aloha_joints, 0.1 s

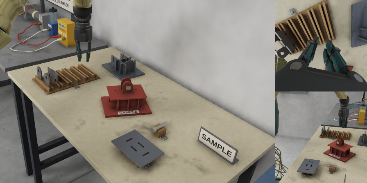R joints 134 5 19 99 -28 -41 2, 765 -100 127, 0 -1 -100, 49 -87 1, 26. Torso joints 666. Base. Camera -286 -851 708, 79 34 -51, 44 -90 8
[2.341, 0.095, 0.337, 1.727, -0.488, -0.719, 0.044, 0.23, 0.666, 0.000, 0.000, 0.000]

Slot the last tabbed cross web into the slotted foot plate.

[2.361, 0.094, 0.380, 1.793, -0.533, -0.692, -0.036, 0.23, 0.666, 0.000, 0.000, 0.000]
